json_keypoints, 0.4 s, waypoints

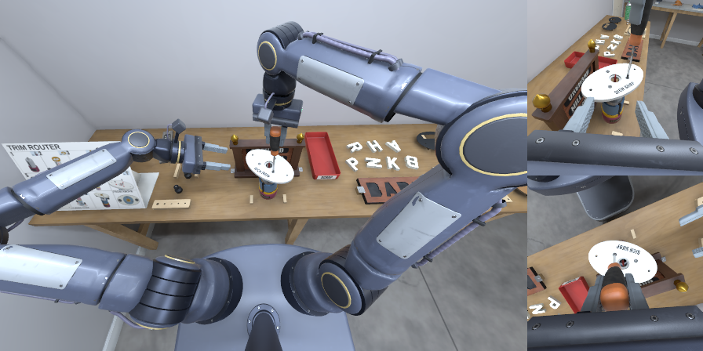R 401 -56 368, 0 0 -100, 31 95 0, 29. L 406 102 290, 16 -87 -47, -98 -18 -1, 60. Base. Head -3 56. Camera 42 -3 728, 55 -3 -83, -6 -100 0
{"right": {"points": [401.1, -55.9, 488.2, 393.2, -79.6, 368.3, 408.4, -33.2, 368.1]}, "left": {"points": [387.2, 206.0, 346.1, 366.8, 94.7, 289.4, 445.8, 108.9, 289.9]}, "base": [0.0, 0.0, 0.000], "head": [-0.056, 0.983]}

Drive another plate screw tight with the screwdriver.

{"right": {"points": [402.1, -58.6, 485.5, 393.3, -61.9, 365.5, 412.0, -54.3, 365.6]}, "left": {"points": [387.4, 205.9, 346.0, 367.0, 94.7, 289.4, 446.0, 108.9, 289.9]}, "base": [0.0, 0.1, 0.000]}
